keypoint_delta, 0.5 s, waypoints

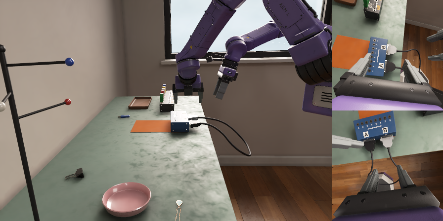R 221 259 1065, -32 95 -1, 1 2 100, 52. L 85 261 1005, 6 80 60, 100 -3 -5, 89. Camera 392, -1 29 96, 100 2 0

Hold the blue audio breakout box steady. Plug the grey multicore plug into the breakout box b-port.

R500500500501499500501499500 L515481486502499498502501499
